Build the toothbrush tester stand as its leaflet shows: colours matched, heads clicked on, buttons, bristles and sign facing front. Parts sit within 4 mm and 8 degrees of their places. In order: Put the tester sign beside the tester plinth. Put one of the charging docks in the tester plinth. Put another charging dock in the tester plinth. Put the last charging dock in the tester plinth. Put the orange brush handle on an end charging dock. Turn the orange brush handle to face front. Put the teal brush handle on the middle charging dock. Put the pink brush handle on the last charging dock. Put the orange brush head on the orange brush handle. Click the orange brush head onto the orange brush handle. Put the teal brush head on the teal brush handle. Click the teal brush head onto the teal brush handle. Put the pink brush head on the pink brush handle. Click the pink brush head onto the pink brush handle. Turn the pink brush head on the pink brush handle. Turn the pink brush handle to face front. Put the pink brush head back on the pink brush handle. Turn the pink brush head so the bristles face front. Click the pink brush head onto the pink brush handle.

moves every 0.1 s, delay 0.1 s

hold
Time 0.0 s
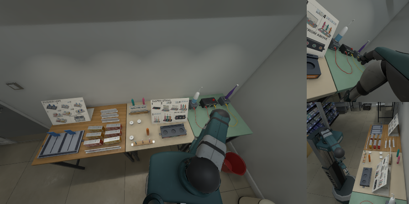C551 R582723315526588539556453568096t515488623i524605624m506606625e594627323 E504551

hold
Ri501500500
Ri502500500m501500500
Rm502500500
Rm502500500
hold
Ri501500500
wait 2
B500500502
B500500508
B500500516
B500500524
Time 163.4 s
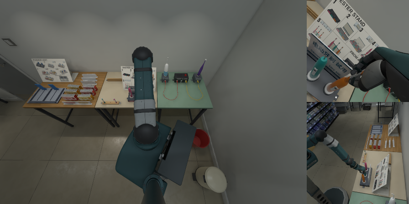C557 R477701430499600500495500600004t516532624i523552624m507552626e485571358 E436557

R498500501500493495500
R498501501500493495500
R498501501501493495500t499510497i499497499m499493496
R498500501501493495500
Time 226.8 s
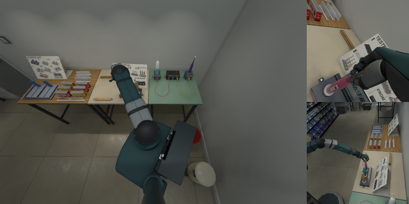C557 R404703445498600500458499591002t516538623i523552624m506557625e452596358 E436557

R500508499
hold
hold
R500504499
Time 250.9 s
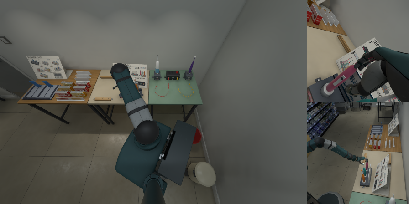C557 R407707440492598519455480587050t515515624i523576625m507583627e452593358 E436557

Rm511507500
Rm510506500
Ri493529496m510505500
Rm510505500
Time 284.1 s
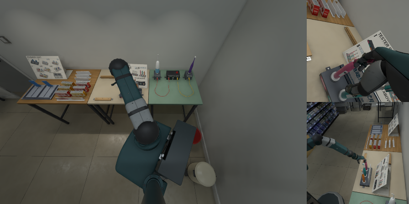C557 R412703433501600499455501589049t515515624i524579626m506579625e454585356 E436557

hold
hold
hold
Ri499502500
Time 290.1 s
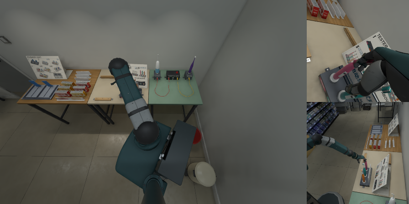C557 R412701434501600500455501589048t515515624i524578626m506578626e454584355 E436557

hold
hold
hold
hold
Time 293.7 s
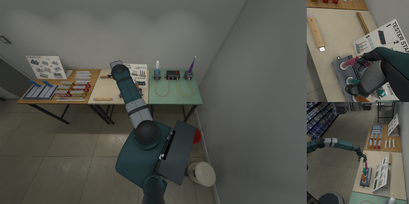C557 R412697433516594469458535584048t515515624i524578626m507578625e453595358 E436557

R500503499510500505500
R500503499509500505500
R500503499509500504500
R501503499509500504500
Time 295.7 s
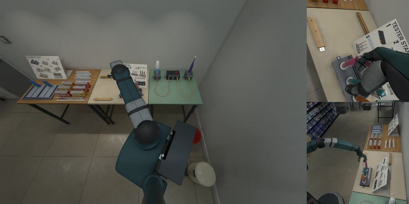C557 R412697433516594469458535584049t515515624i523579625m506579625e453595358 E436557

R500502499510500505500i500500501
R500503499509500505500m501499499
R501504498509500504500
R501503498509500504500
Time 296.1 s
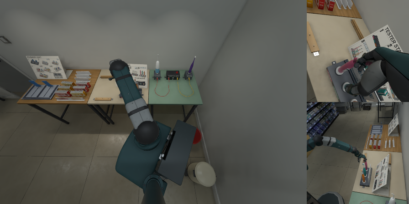C557 R412698433509598483456520588048t515515624i524578626m507578625e454588356 E436557

R500503499508500504500
R500502500506500503500
R500500500501500500500
R499497501495500498500m500500501
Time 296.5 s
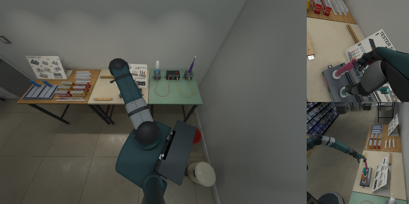C557 R412699433505600492455509589048t515515624i524578626m507578625e454584355 E436557

R499496501492500496500i500502500
R500496500491500496500
R500495501491500496500m500499500
R499495501491500496500i499501500
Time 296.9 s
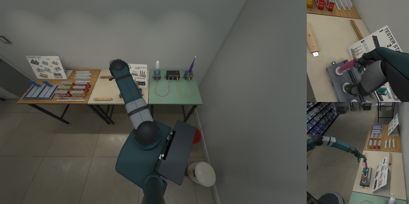C557 R412698433510598481456522587049t515515624i524579626m506579626e454587356 E436557

R499496501491500496500
R499497501491500496500m500498500
R500496501493500496500
R500497500495500497500
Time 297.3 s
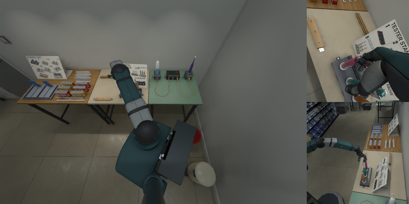C557 R412696433517593466458538583049t515515624i524579626m506578626e453596358 E436557

R500500500500500500500i500500499
R500501500505500502500i500499499m501499499
R500502499508500504500
R501502498509500505500
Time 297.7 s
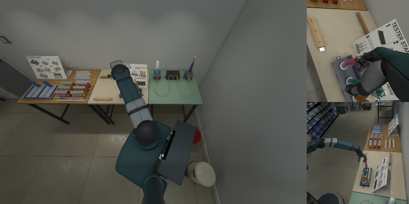C557 R412696433516594469458535584048t515515624i524578625m506578625e453595358 E436557

R501502498509500505500
R500503499509500505500i500501501m501500500
R500504499509500505500
R501503499509500504500
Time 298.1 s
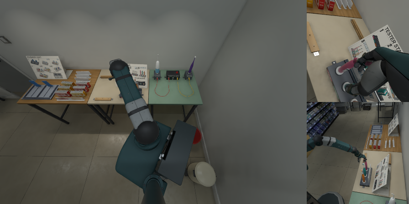C557 R412698433509598483456520588048t515515624i524578625m507578625e454587356 E436557

R501503499508500504500
R500502499507500503500
R500502499504500502500
Ri499501500
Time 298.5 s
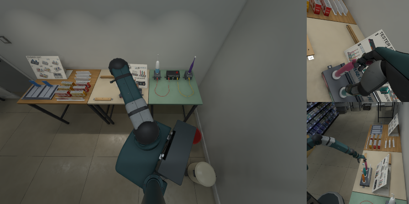C557 R412699433504600493455508589048t515515624i524578626m507578625e454584355 E436557

Rm500500501
R500499500
hold
hold
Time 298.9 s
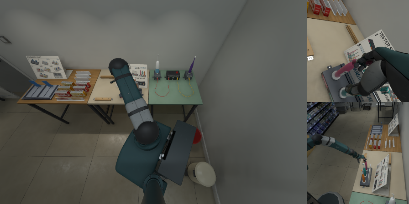C557 R412699433504600494455507589048t515515624i524578626m506578626e454584355 E436557

hold
R500499500
Rm501500499
hold
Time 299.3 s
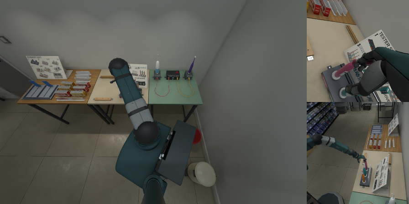C557 R412699433504600494455507589048t515515624i524578626m506578626e454584355 E436557

hold
hold
hold
hold
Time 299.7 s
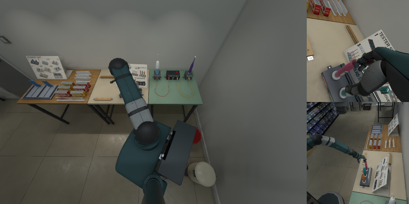C557 R412699433504600494455507589048t515515624i524578626m506579625e454584355 E436557

hold
hold
Ri499500499
hold
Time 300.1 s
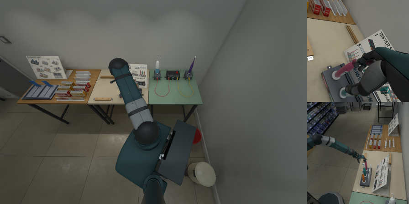C557 R412699433504600494455507589049t515515624i524578626m506579625e454584355 E436557

hold
Ri499501500
hold
hold
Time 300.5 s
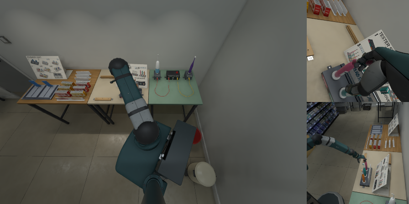C557 R412699433504600494455507589048t515515624i524578625m506579625e454584355 E436557

Ri499501501
hold
hold
Ri499501500m500499501
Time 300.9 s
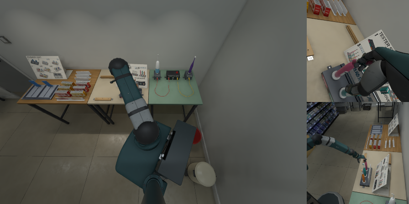C557 R412699433504600494455507589049t515515624i524578626m506579625e454584355 E436557

hold
hold
Rm501499500
hold
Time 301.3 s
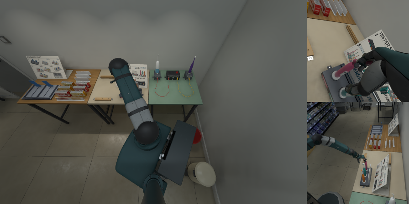C557 R412699433504600494455507589049t515515624i523578626m506579626e454584355 E436557

Rm501499499
hold
hold
Ri500501500
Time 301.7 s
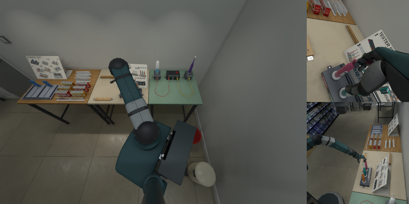C557 R412699433504600494455507589048t515515624i523578626m506578625e454584355 E436557

R500500500502500500500
R501501500504500502500m502499500
R501502500506500503500
R501502500507500503500
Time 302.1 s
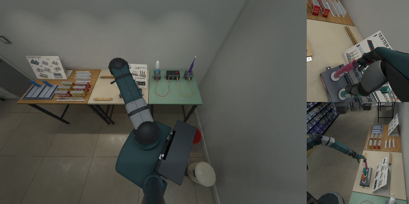C557 R412700434502600498455503589048t515515624i524579626m507578625e454584355 E436557

R500502500507500503500m501500500
R500503500507500504500
R500503499508500504500
R500503500508500504500
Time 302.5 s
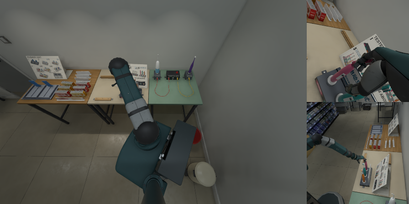C557 R412701434497600508455492589047t515515624i524577626m507577625e454583355 E436557

R500503500507500504500m501501500
R500504500507500504500i499503499m501502500
R499504500507500504500
R499504499508500504500i499505500m501503500
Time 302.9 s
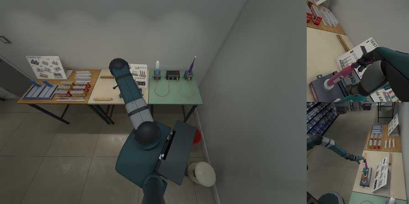C557 R412702435492598518456480588046t515515624i524575625m506576625e454584356 E436557

R499503499508500504500
R500503500507500503500i499507501m501503501
R500502500505500502500
Ri499506500
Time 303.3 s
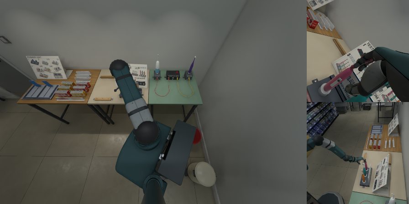C557 R412704435488595528457470585048t515515624i524577625m506579625e454587356 E436557

hold
R499500500501500501500i499507500m501501500
hold
Rm502500500
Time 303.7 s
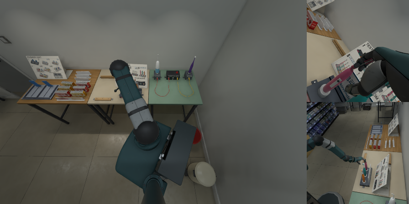C557 R412704435487595529457468585048t515515624i524577625m506579625e454587356 E436557

Ri498507500
hold
R500500501
hold
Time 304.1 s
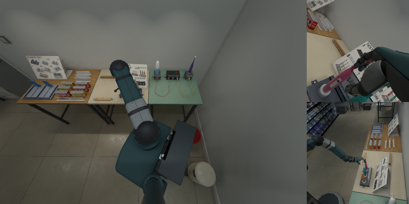C557 R412704435487595529457468585048t515515624i524578625m506579625e454587356 E436557

Ri498506501
hold
hold
Rm503500500
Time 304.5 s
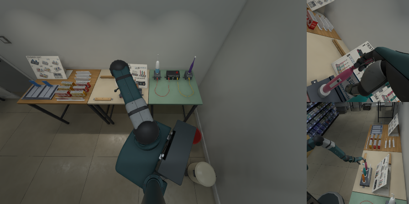C557 R412704435487595529457469585049t515515624i524579626m506578625e454587356 E436557

hold
Ri498505500
hold
hold
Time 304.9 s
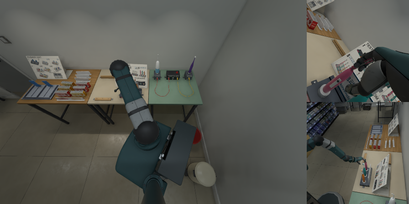C557 R412704435487595529457468585049t515515624i524579626m506578625e454587356 E436557

Ri497504500
hold
hold
Ri497502499
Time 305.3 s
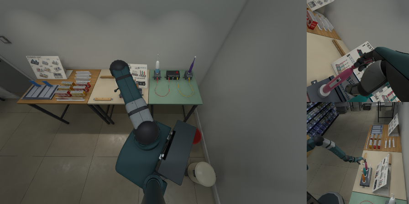C557 R412704435487595529457468585049t515515624i525580626m506578625e454587356 E436557

hold
Ri497501499
Rm503500500
hold
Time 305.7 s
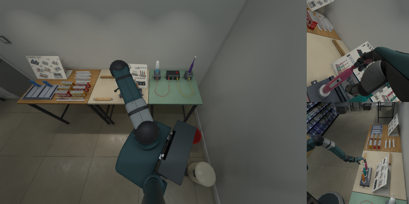C557 R412704435487595529457468585049t515515624i524580625m506579625e454588356 E436557

Ri496501501
hold
Ri496500501
hold
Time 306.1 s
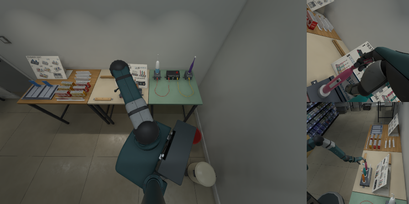C557 R412704435487595529457468585049t515515624i524579626m506578625e454588356 E436557

hold
hold
Rm503501500
Ri496500499
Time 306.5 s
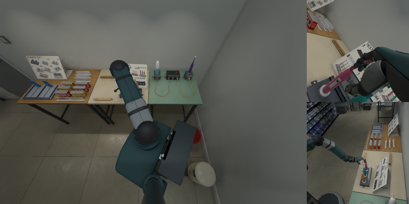C557 R412704435487595529457468585048t515515624i524579626m506578625e454588356 E436557

hold
hold
hold
hold
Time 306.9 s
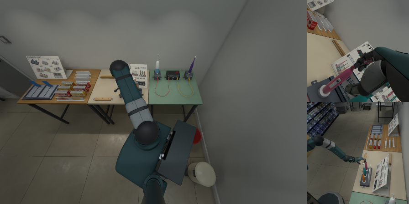C557 R412704435487595529457468585048t515515624i524579625m506578626e454588356 E436557

Ri496500500
hold
hold
Rm503501499
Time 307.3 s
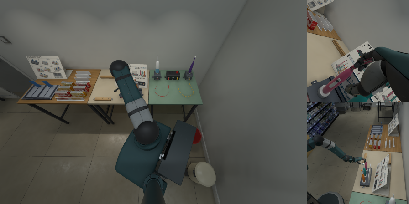C557 R412704435487595529457468585048t515515624i524578625m506578626e454588356 E436557

hold
hold
hold
hold
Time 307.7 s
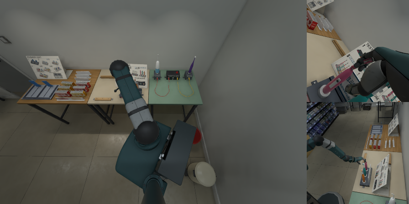C557 R411704435487595529457468585048t515515624i524578625m506578625e454588356 E436557

Ri496500501
hold
Rm503502501
hold
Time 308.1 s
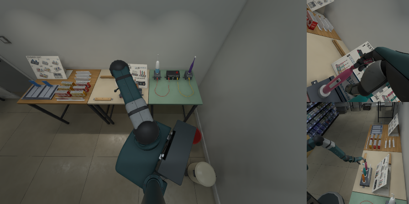C557 R411704435487595529457468585048t515515624i524578626m506578625e454588356 E436557

hold
hold
Ri496501499m503501500
hold
